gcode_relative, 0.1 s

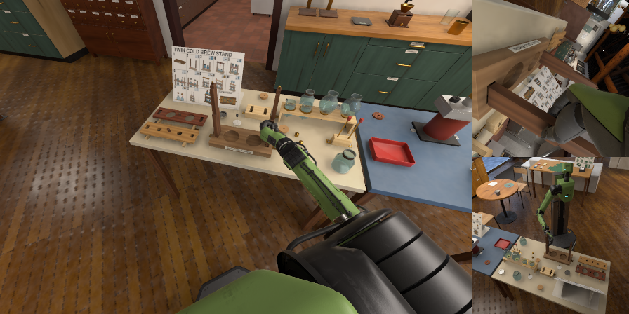R 591 -426 146, 76 -65 -10, 65 76 -3, 11, tips 16 36 126, 21 62 127, 4 62 126, -10 40 66. Base. Head -25 52. Camera 118 -32 685, 56 -26 -79, -42 -91 0

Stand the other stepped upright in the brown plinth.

G91 G1 X-0.1 Y0.1 Z-1.7 A0.0 B0.0 C0.0 S0.0
